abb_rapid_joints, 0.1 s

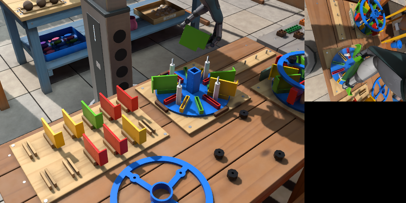R joints 98 44 89 37 -48, -30 -545 188, -40 32 -86, 50 -71 -50, 88, tips 14 -4 125, 21 99 125, 4 98 126. Torso joints 724. Base. Camera -655 -1257 680, 42 65 -64, 84 -54 0
MoveAbsJ [97.8,43.6,89.2,37.5,-47.6], vmax, fine, tool0;
g_MoveTo 88.0;
Set_thumb [14.2,-4.2,125.0];
Set_index [21.2,99.2,125.5];
Set_middle [4.3,98.5,125.6];
Set_torso [723.8];
Set_base [0.0,0.0,0.0];

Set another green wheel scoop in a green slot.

MoveAbsJ [97.0,44.2,88.3,41.9,-67.9], vmax, fine, tool0;
g_MoveTo 73.0;
Set_thumb [15.6,12.6,127.2];
Set_index [19.6,83.7,127.4];
Set_middle [4.4,94.3,125.9];
